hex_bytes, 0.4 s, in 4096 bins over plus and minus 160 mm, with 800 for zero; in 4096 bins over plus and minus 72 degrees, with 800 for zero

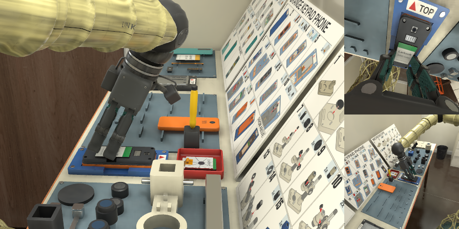R -119 357 726, -44 90 3, -8 0 -100, 39. Base. Camera 404, 0 39 92, 100 0 0

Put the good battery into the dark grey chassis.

82780484C800800800BA7800800800
